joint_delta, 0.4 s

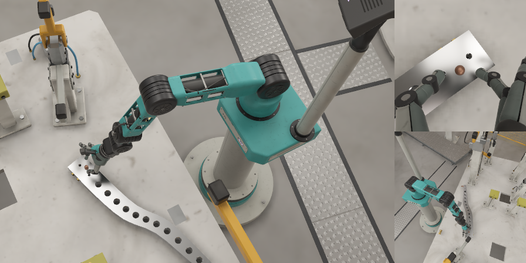R joints 10 76 87 6 -17 94, 642 -140 72, 53 -19 -82, -26 -96 5, 39, tips 0 -28 121, 19 79 115, 0 26 123, -19 80 114. Camera 795 609 1946, -28 -33 -90, -87 48 10

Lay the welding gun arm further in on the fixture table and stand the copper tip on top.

R485386678513437526536t500481500i500505495m500518500r500506494
